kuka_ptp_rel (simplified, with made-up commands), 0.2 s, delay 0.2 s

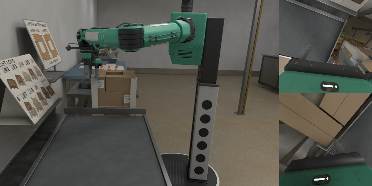R joints 79 -3 -88 65 79 -88 9, 623 123 984, -1 -2 -100, -85 52 -1, 56. L joints 78 58 -81 101 83 -90 -116, 588 341 1037, 1 0 -100, 36 -93 0, 99. Torso joints 734. Base. Camera 134 1509 1267, 13 -96 -26, -99 -14 4

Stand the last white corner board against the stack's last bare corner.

R: PTP_REL {A1 -0.30, A2 -0.07, A3 -0.12, A4 -0.10, A5 -0.23, A6 0.22, A7 0.02}
R: GRIP(49.6)
